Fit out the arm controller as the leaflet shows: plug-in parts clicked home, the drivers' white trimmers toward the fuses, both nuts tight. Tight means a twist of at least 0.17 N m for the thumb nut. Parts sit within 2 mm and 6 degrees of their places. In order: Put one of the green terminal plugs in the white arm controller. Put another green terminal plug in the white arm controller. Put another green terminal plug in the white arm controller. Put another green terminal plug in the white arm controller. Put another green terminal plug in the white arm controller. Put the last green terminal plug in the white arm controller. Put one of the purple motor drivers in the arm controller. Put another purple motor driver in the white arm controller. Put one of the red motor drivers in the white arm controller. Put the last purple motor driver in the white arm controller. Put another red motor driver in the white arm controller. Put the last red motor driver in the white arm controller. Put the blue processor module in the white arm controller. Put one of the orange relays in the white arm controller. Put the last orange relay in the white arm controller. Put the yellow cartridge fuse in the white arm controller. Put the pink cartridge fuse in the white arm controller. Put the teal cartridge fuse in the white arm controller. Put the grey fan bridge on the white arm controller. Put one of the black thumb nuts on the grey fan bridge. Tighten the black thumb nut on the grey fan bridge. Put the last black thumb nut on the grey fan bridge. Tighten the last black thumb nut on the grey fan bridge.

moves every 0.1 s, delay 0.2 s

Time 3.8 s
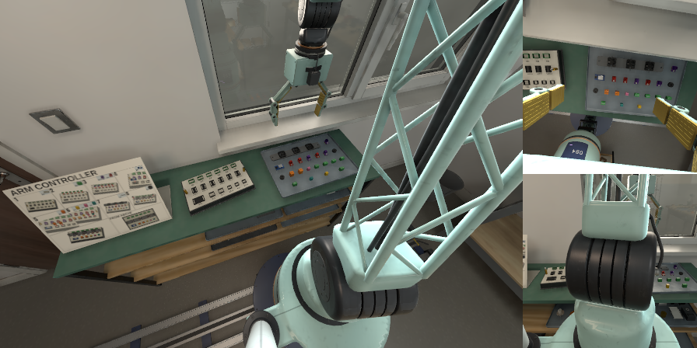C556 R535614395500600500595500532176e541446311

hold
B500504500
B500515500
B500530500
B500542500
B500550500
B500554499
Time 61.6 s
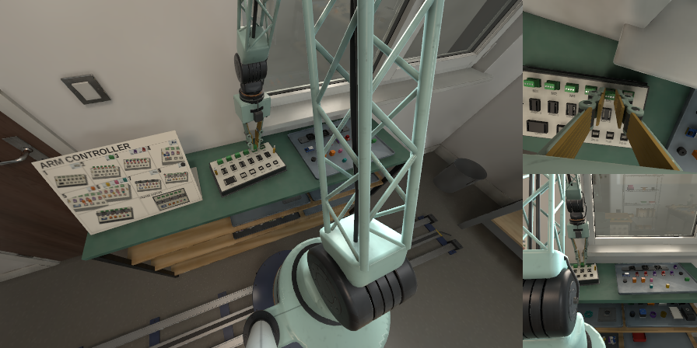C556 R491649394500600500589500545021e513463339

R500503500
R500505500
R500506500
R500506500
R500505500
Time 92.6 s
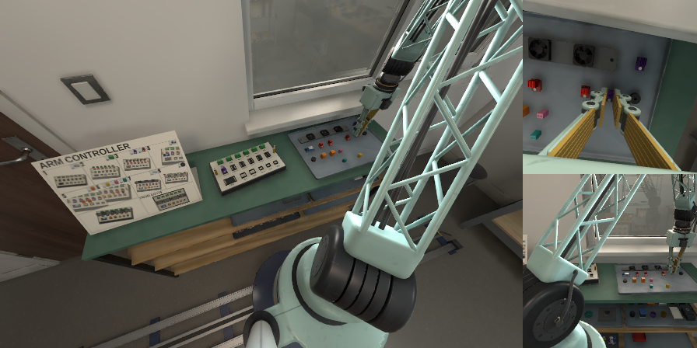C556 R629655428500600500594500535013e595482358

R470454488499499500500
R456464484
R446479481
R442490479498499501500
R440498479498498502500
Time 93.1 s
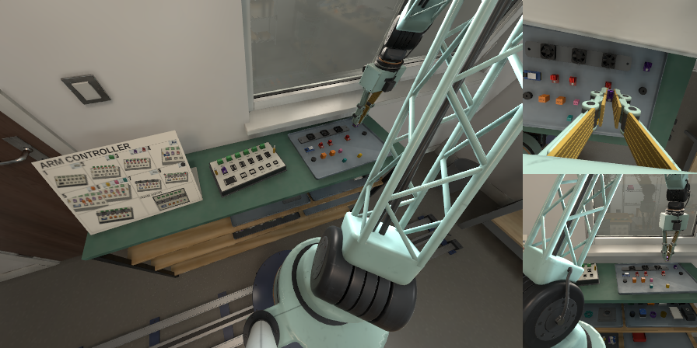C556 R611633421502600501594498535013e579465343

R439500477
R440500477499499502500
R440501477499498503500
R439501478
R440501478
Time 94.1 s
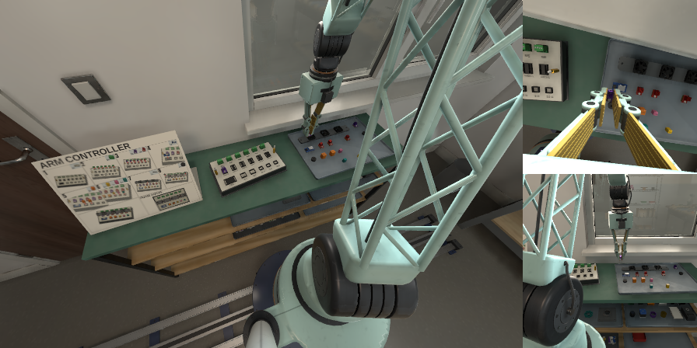C556 R546633397503600501592497540013e545453327

R440501477
R439501477499499503500
R440501477499498503500
R440501477
R440501477498499504500
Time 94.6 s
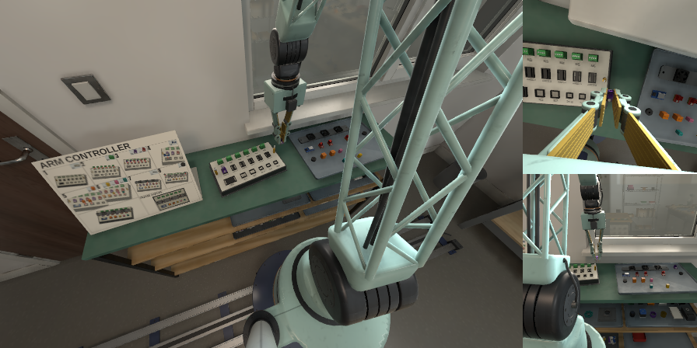C556 R514633385503600502591496542013e528450320

R440501477498498504500
R440503477
R441508477498499503500
R444513478
R455523483498499503500
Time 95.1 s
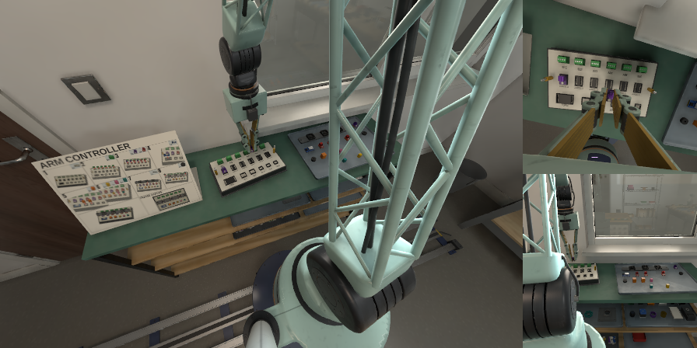C556 R482634373503600501590497544013e512451315

R469530488
R484530494
R495524497
R500515500
R500508500
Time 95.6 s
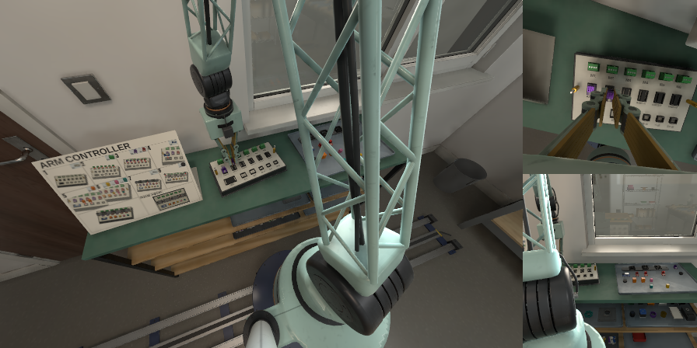C556 R467647367501600500589499545013e498458322

R500503500
hold
hold
R500500499
hold
hold
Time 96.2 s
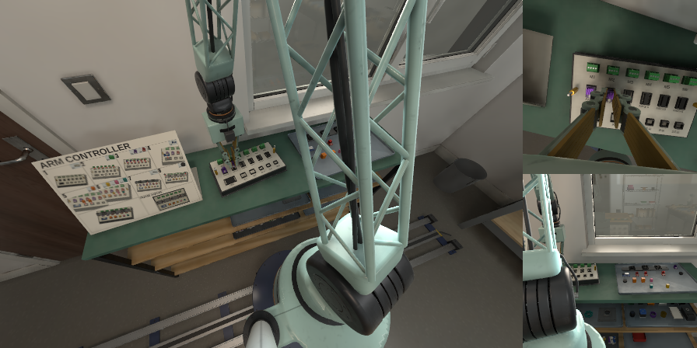C556 R467649368500600500589500545013e498459324

hold
R500501499499500500500
R500502499
R500504500
R501505500
R501506500
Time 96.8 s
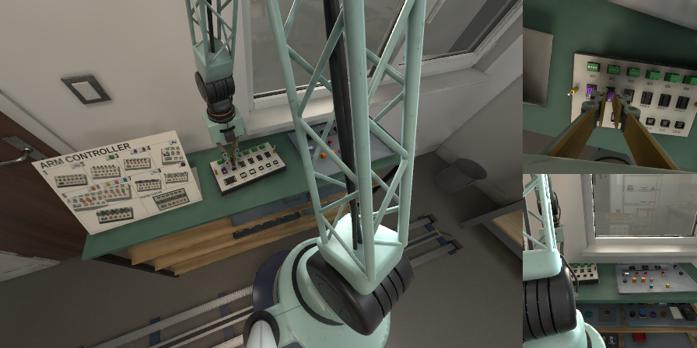C556 R467650367500600499589500545013e497460325

R500504500
hold
hold
hold
R500502500
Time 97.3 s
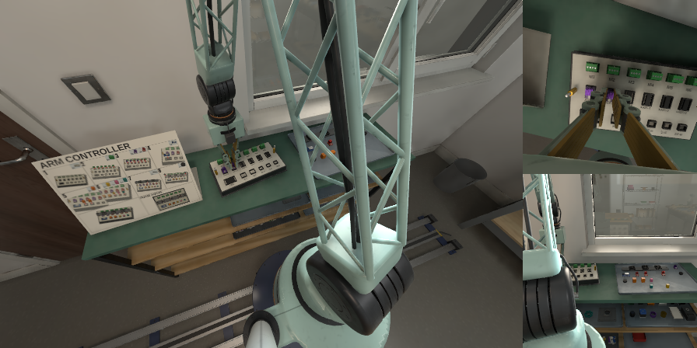C556 R467652367500600498589500545013e496461326

R500505500
R500506500
R500508500
hold
hold
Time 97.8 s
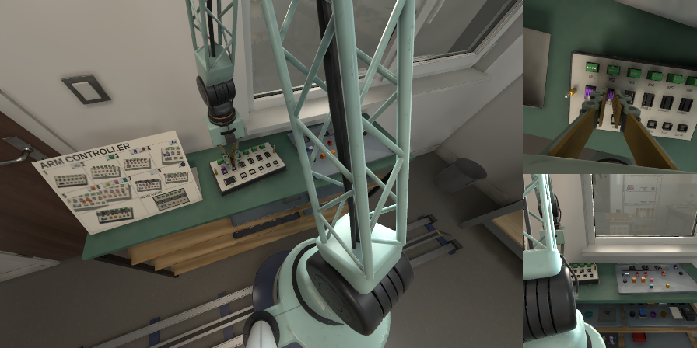C556 R467652367500600499589500545013e496461327

R500503500
R500499500
R500498500
hold
hold
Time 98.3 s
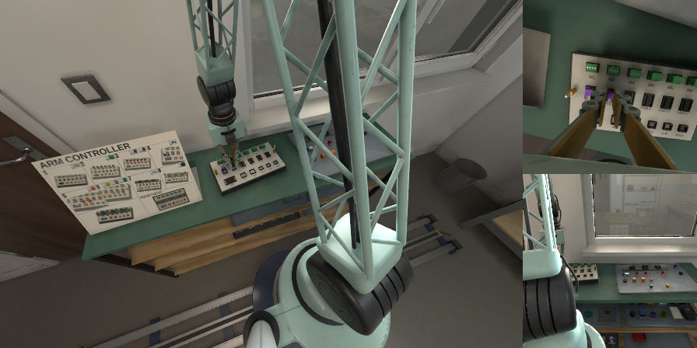C556 R467652367500600499589500545013e496461327

R500500500500500500500
hold
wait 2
R500500500500500500510
R500500500500500500508
hold
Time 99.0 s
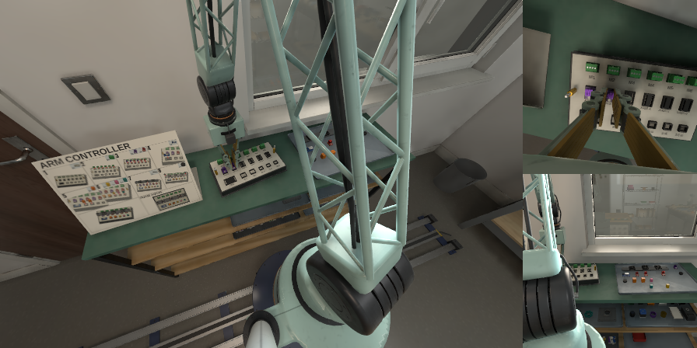C556 R467652367500600499589501545013e496461327

hold
hold
hold
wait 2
R501484500500500499506
R504468501
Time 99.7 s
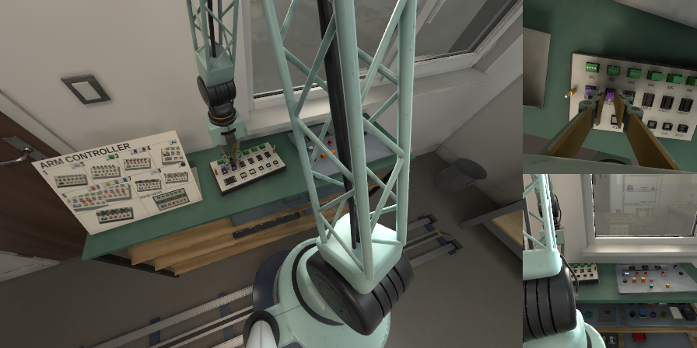C556 R467652367500600499589501545021e496461327

R519458506
R536461514499501500500
R551472519499502500500
R559485522
R563496524500502499500
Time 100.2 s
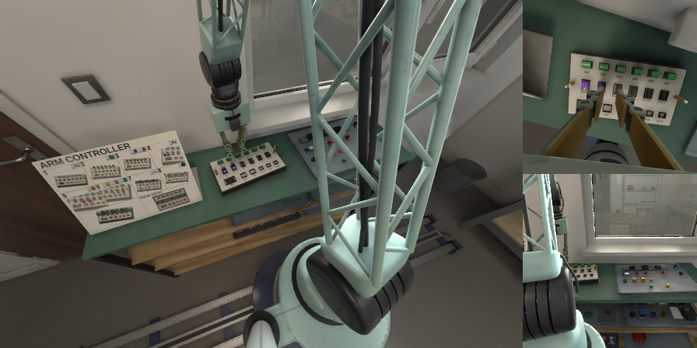C556 R478635371500600499590501544027e513451316

R564499523500502498500
R564500523501502497500
R563501524501502497500
R563501524501502497500
R564501524501502496500
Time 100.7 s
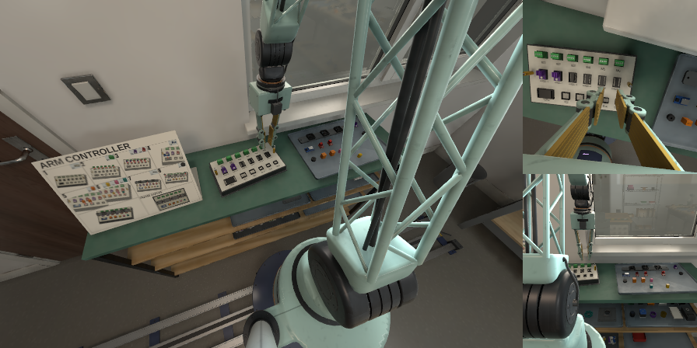C556 R512633384497600499591503541027e532451321

R564500522501502496500
R564501523501502496500
R564501524501502497500
R565503523501502497500
R564509522501502496500
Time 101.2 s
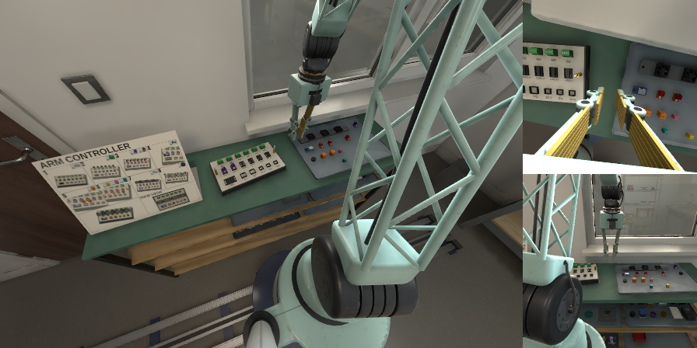C556 R546633397497600499592503538027e549454329

R559517523501502496500
R545528518
R531536511501501497500
R516534506
R507527502
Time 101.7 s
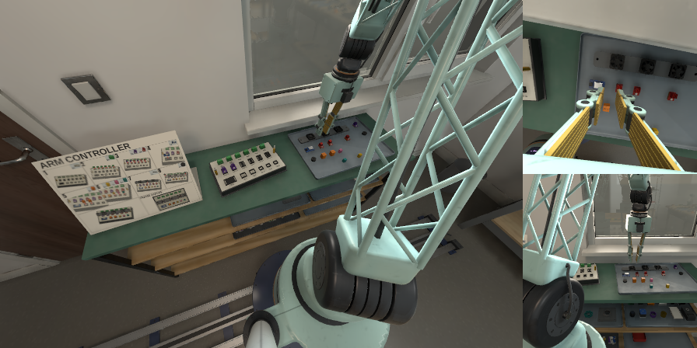C556 R575642408497600499593503536027e564463343

R501516499
R500508499
hold
R500501500
hold
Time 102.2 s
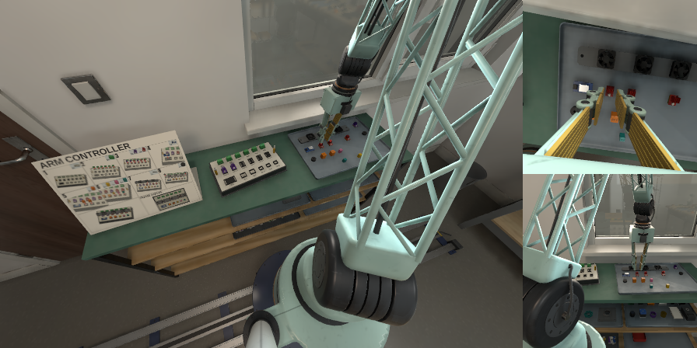C556 R578652409499600499594501535027e566467349

hold
R500510500
R500518499500501500500
R500519500
R500513499
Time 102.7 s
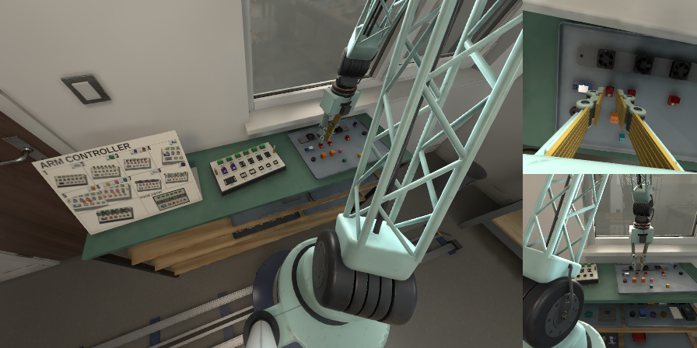C556 R578655409500600500594500535027e566469352

R500510500
R500506500501500499480
R500502500
R500500500500500500500
hold
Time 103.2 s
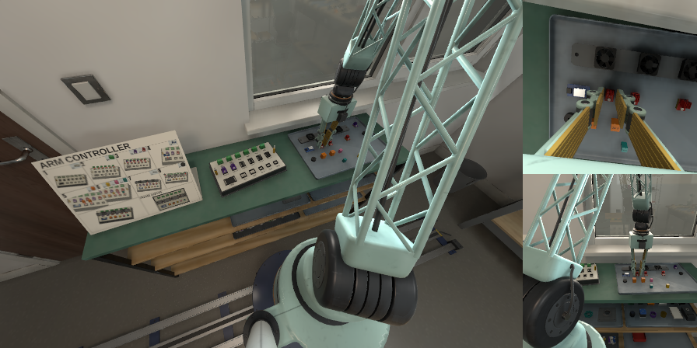C556 R578661409500600500594500535027e566472355

hold
hold
hold
hold
hold
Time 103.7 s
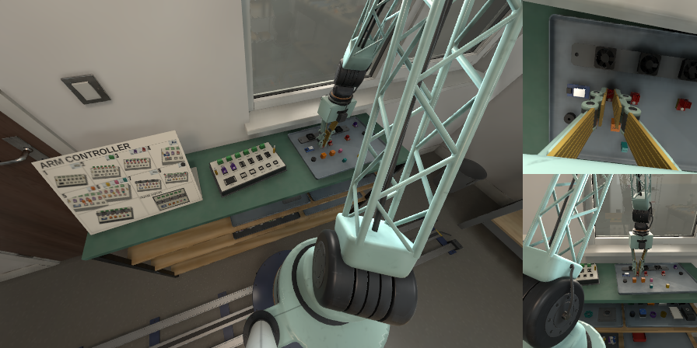C556 R578661409500600500594500535013e567472355

hold
R500486500
R499470500
R493455497
R483450495500499500500
R467454488
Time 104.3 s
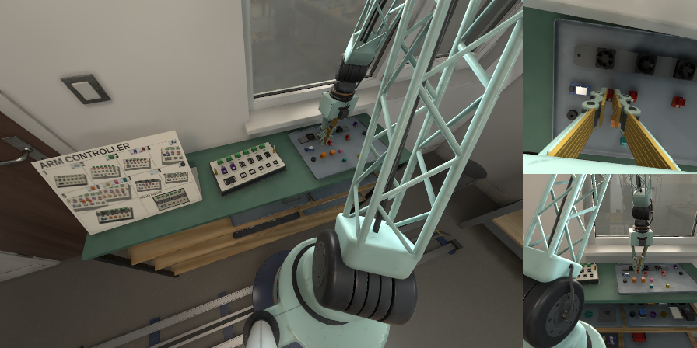C556 R577652409500600501594500535013e564465346

R453466482499498500500
R444481480
R440490478498498502500
R438497478498498503500
R439500477498498503500
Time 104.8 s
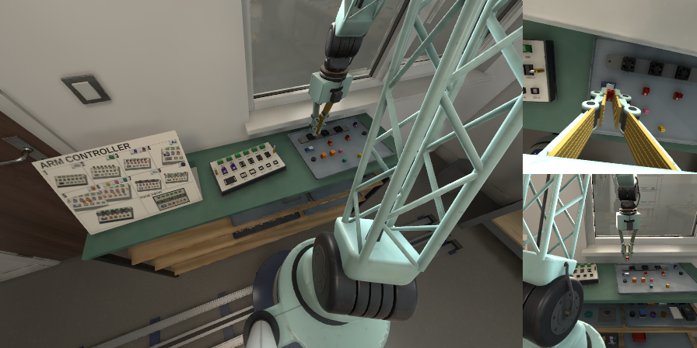C556 R555633401503600502593497537013e548453328

R439501477499498503500
R439501477499498503500
R438500477498498503500
R438501477498498503500
R438501477498498503500
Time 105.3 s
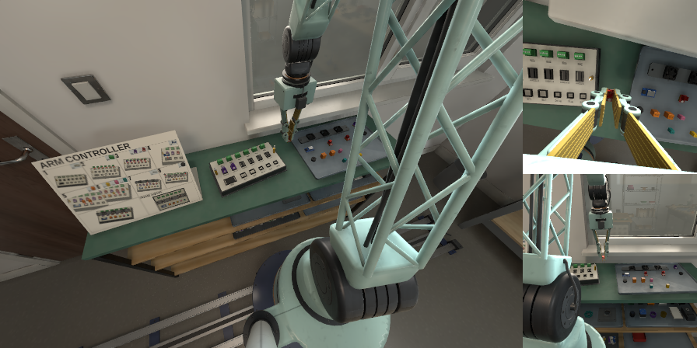C556 R522633389503600502592497540013e531451321

R439503477499498504500
R439507478498497504500
R442513479
R453523483498499503500
R467531487499499503500
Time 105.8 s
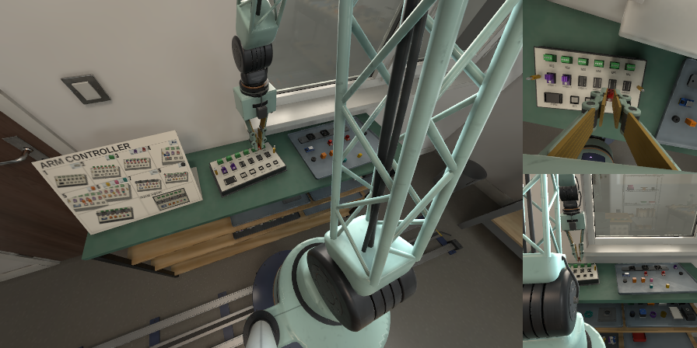C556 R489634377503600501590497544013e514452318

R483530493
R494524497
R500515499
R500508500
R500503499
